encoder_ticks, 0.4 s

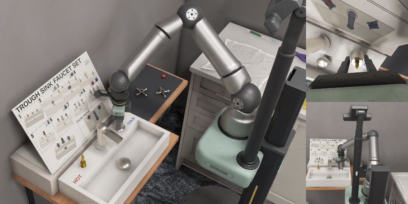R joints 12 49 60 109 -52 55 -136, 457 257 116, 0 0 -100, 48 -88 0, 44. Torso joints 540. Camera -207 1254 1382, 33 -64 -69, -85 -52 7
2182,2604,2727,3283,1455,2679,502,44,540

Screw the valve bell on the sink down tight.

2180,2602,2722,3285,1457,2676,512,4,540
